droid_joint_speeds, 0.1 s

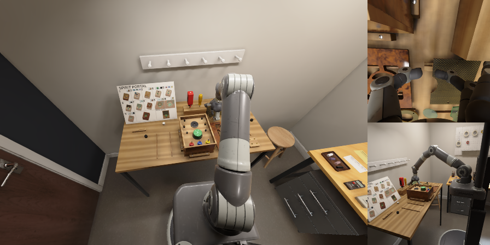R joints 13 54 -3 76 -7 57 -38, 707 -158 36, 3 5 -100, 100 5 3, 26, tips 0 -26 158, 30 125 157, 0 23 160, -30 122 159. Torso joints 859. Base. Head -5 50. Camera 17 149 823, 63 -6 -77, -9 -100 0

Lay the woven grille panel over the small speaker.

[0.01, 0.08, 0.01, -0.04, 0.02, -0.05, 0.01, 0.83, 0.000, 0.000, 0.000, 0.000, 0.000, 0.000, 0.000, 0.000, 0.000, 0.000, 0.000, 0.000, 0.000, 0.000, 0.000, 0.00, 0.00, 0.00]
